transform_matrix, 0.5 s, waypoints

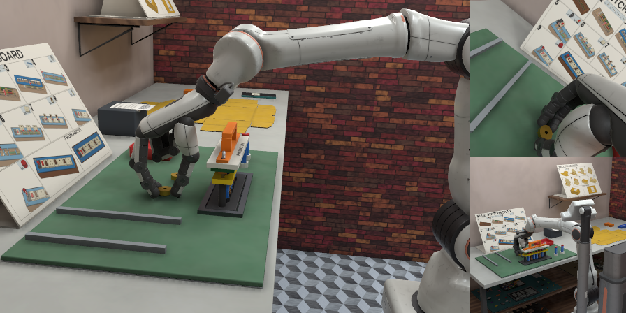R 657 65 31, 0 0 -100, 100 0 0, 19, tips 21 47 176, 33 86 178, 9 88 177, -14 61 80, -31 60 72. Base. Camera 439 895 368, 10 -95 -30, -99 -12 4
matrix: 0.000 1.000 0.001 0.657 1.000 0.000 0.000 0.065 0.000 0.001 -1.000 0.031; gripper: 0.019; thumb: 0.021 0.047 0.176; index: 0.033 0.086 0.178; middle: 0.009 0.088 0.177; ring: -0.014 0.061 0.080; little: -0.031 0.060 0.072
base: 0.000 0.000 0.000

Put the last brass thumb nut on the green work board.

matrix: 0.000 1.000 0.001 0.657 1.000 0.000 -0.001 0.065 -0.001 0.001 -1.000 0.031; gripper: 0.026; thumb: 0.021 0.043 0.176; index: 0.034 0.091 0.178; middle: 0.008 0.092 0.178
